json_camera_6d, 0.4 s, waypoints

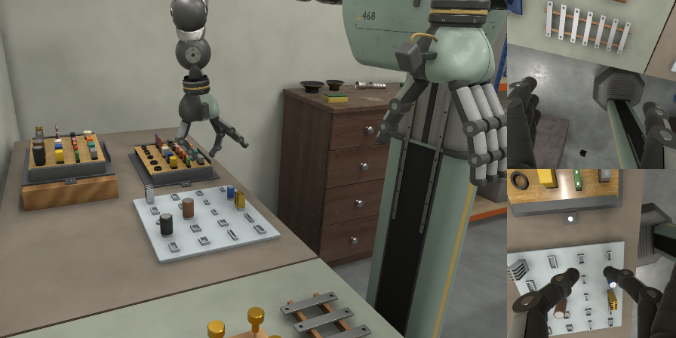R -122 -39 997, 4 91 40, 91 -20 37, 29, tips 0 -24 145, 23 102 130, 0 22 146, -23 101 131. L 223 -25 519, -2 93 36, -55 -32 77, 126, tips 0 76 145, 23 -74 147, 0 -74 147, -23 -74 147. Base. Camera 433, 3 -93 -37
{"right": {"position": [-0.122, -0.039, 0.997], "rotation": [-0.415, -0.352, 0.839, 0.909, -0.200, 0.365], "gripper": 0.029, "thumb": [0.000, -0.024, 0.145], "index": [0.023, 0.102, 0.130], "middle": [0.000, 0.022, 0.146], "ring": [-0.023, 0.101, 0.131]}, "left": {"position": [0.223, -0.025, 0.519], "rotation": [-0.836, 0.180, -0.519, -0.548, -0.316, 0.774], "gripper": 0.126, "thumb": [0.000, 0.076, 0.145], "index": [0.023, -0.074, 0.147], "middle": [0.000, -0.074, 0.147], "ring": [-0.023, -0.074, 0.147]}, "base": [0.000, 0.000, 0.000]}

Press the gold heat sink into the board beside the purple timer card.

{"right": {"position": [-0.036, 0.019, 0.925], "rotation": [-0.414, -0.354, 0.839, 0.910, -0.181, 0.373], "gripper": 0.029, "thumb": [0.000, -0.025, 0.144], "index": [0.023, 0.103, 0.129], "middle": [0.000, 0.022, 0.146], "ring": [-0.023, 0.103, 0.129]}, "left": {"position": [0.223, -0.024, 0.518], "rotation": [-0.836, 0.179, -0.519, -0.548, -0.316, 0.774], "gripper": 0.126, "thumb": [0.000, 0.076, 0.145], "index": [0.023, -0.074, 0.147], "middle": [0.000, -0.074, 0.147], "ring": [-0.023, -0.074, 0.147]}, "base": [0.000, 0.000, 0.000]}
